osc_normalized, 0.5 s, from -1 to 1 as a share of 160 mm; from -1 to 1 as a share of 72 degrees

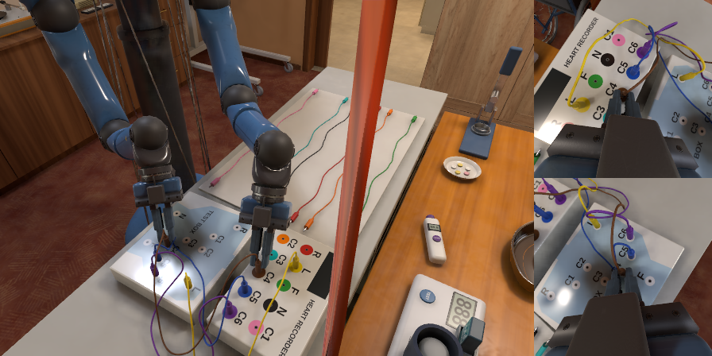R 686 -35 71, 58 -6 -81, -10 -99 -1, 11. L 818 140 81, 50 -30 -81, -53 -85 0, 12. Base. Camera 1236 32 677, -72 22 -66, 30 95 -1

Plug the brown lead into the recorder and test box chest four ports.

[0.000, -0.002, -0.110, 0.000, 0.000, 0.000, 0.99, -0.002, 0.001, -0.114, 0.000, 0.000, 0.000, 1.00, 0.000, 0.000, 0.000]
